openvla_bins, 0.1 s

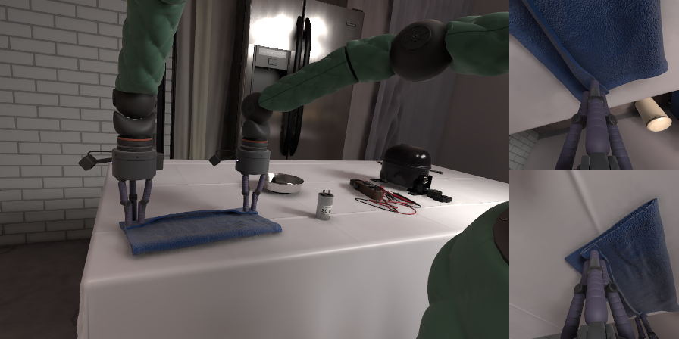R -15 92 774, -9 97 22, 49 24 -84, 12. L -252 101 637, -9 97 22, 48 23 -84, 14. Camera 295, 9 -97 -22

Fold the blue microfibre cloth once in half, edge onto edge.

128 127 128 128 128 128 71 128 127 128 128 128 128 72
